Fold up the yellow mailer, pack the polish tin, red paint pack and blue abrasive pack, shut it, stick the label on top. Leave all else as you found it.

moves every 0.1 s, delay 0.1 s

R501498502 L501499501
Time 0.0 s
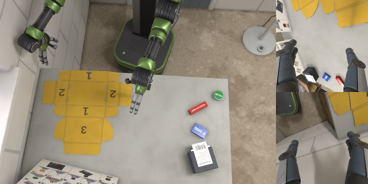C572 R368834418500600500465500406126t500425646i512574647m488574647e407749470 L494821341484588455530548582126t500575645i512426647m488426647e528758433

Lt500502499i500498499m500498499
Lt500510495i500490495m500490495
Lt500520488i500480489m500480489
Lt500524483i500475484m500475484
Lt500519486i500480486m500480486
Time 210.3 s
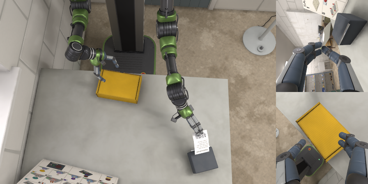C572 R455824382544582463429508430082t500450646i512549647m488549647e415802474 L564817304547517413498598518000t500506645i512492646m488494647e529795436

R497498499507509499500t500511500i500488500m500489500 L449479544500533499500
R497498498507509499500t500512500i500488500m500488500 L447484544500534498500
R497498497507509499500t500512500i500488500m500488500 L447490543500534499500
R497499497507509499500t500512500i500488500m500488500 L446496542501534499500
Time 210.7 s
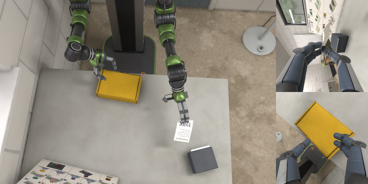C572 R454824381542584466422514440053t500464646i512535647m488535647e415802473 L545811318510517402506598518000t500506645i512492646m488494647e528800454

R497499497507509499500t500512500i500488500m500488500 L446498542501534499500
R497499498507509499500t500513500i500488500m500487500 L446499543501534499500
R497498498507509499500t500513500i500488500m500487500 L446499543500534499500
R497498499507509499500t500512500i500488500m500487500 L445499543500534499500
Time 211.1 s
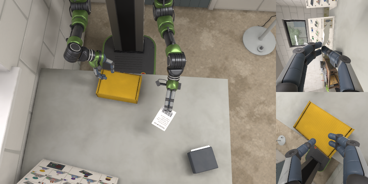C572 R453824380539587469416520450025t500479646i512521647m488521647e415802472 L526810333472519406514598516000t500506645i512492646m488494647e526802466

R497498498507509499500t500507497i500494498m500494498 L445500542500534499500t500492497
R497498498507510499500t500503500i500497500m500496500 L445500541501535499500
R497498497507510499500t500506498i500496499m500495498 L445500541501535499500
R497499498508509499500t500514494i500489496m500488496 L445503541501535499500
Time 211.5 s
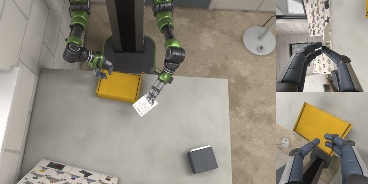C572 R452823379537589472411525462011t500486645i512514646m488514646e415802471 L507810347438520424520597509000t500506645i512492646m488495647e525802471

R497499497507509499500t500502500i500498500m500498500 L446506540501534499500
R497498498507509499500t500507497i500493498m500493498 L448514539501534499500
R496498498507509499500t500492504i500504503m500505503 L449522537501534500500
R496498498507509498500i500503502m500504502 L450529536502534500500
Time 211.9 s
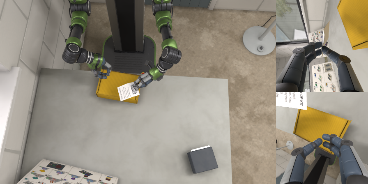C572 R451823378535591476408529474000t500494642i512508645m488507645e415802470 L488814361414522454524597502000t500506645i512492646m488495647e525802471

R497499498507509498500m500505502 L453530534502533499500
R497499498507509499500t500497501 L467521524501523499500
R497498498507509499500 L483510513
R497498497507509499500
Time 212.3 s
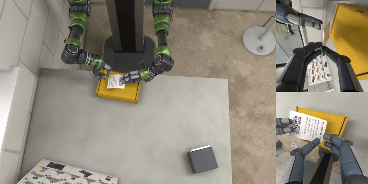C572 R449823377534592480406532486008t500487645i512512647m488512647e415802469 L475822370404523481524597496000t500506645i512492646m488495647e525802467

R497498498507509499500 L500500502500501500500
R498498498507509499500
R497498498507509499500
R497499498507509499500
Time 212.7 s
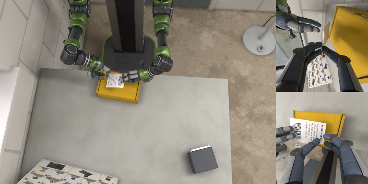C572 R448822376534593485406534499008t500487645i512512647m488512647e415801467 L475823371404523482524597496000t500506645i512492646m488495647e525802467

R497499498508509499500
R497499498508509499500
R497498498507509499500
hold
